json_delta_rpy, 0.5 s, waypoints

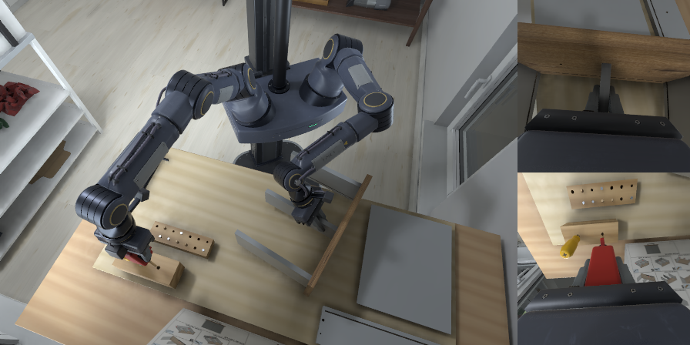R 516 -610 251, 9 -8 -99, 61 79 -1, 42. L 570 -104 100, 48 36 -80, 59 -81 -1, 15. Base. Camera 817 -393 988, -48 17 -86, 35 94 -2

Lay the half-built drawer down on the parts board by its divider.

{"right": {"position": {"x": -0.3, "y": 0.3, "z": 1.2}, "grip": 0.29}, "left": {"position": {"x": -0.4, "y": 0.6, "z": -8.3}, "rotation": {"roll": 0.1, "pitch": -0.1, "yaw": 0.0}, "grip": 0.00}}
